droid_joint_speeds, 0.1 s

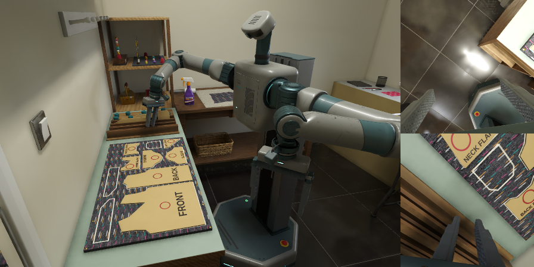R joints 108 73 -118 127 74 -72 -58, 508 -409 88, 24 -5 -97, 88 43 19, 29. L joints 88 99 -78 132 -83 97 -112, 334 512 173, 0 0 -100, 57 -82 0, 128. Torso joints 661. Base. Camera 760 949 679, -35 -83 -44, -92 39 -1

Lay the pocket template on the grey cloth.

[0.22, 0.61, 0.10, -0.22, 0.42, -0.58, -2.07, 0.77, 0.00, 0.00, 0.00, 0.00, 0.00, 0.00, 0.00, 0.00, 0.000, 0.000, 0.000, 0.00]
